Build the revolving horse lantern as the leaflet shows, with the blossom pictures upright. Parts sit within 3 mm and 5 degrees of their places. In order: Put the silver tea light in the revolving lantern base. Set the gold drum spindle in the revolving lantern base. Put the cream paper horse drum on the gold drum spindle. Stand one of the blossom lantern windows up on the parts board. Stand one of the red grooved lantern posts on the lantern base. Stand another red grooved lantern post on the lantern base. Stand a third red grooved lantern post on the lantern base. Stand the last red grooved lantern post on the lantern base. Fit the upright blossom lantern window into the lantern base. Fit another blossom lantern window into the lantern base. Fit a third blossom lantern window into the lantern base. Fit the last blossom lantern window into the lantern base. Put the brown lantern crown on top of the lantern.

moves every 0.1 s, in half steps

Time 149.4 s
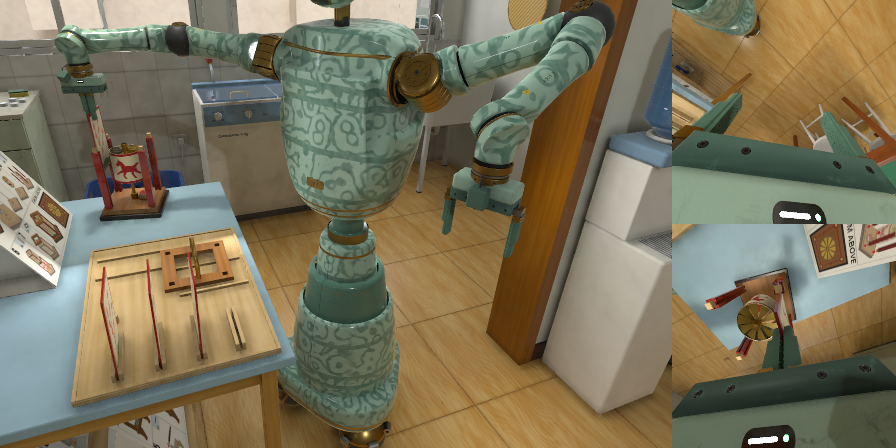C529 R316602594500600501402500482003e385546617 L567610433500600500577500436110e613520477

R501584502
R500582500
R500572500
R500560500501500502500
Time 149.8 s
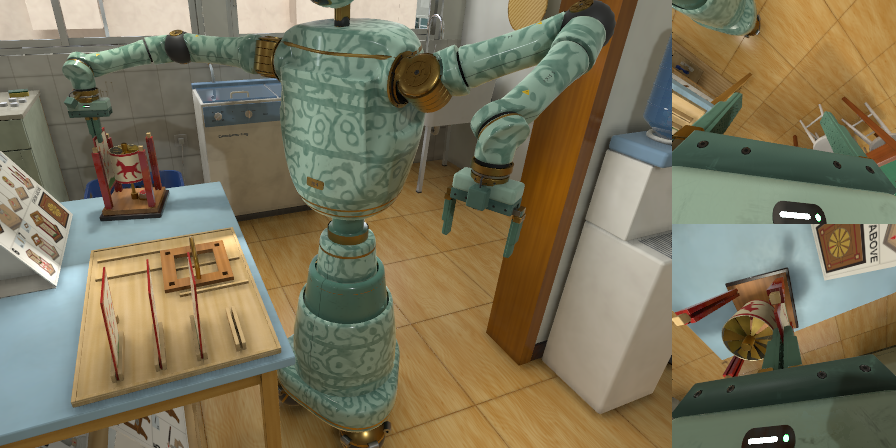C529 R316620594500600500402500482003e384551615 L567610433500600500577500436110e613520477

R500546500
R500534500
R501522502
R501516502
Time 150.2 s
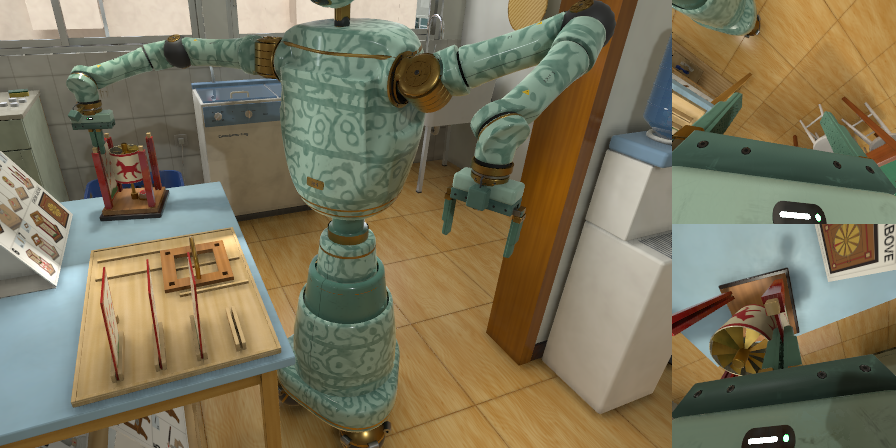C529 R316628594500600500402500482003e384554614 L567610433500600500577500436110e613520477

R501508502
hold
hold
R499502503500500500510
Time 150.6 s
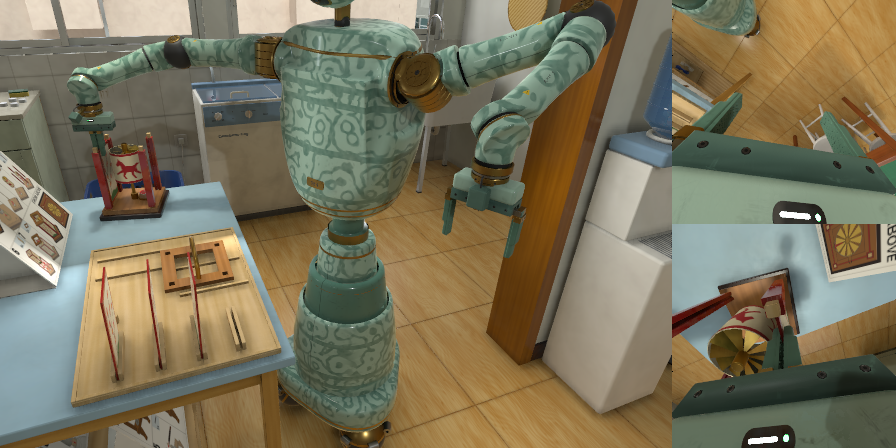C529 R316629593500600500402500482003e383554614 L567610433500600500577500436110e613520477

R499502503500500500509
hold
hold
hold
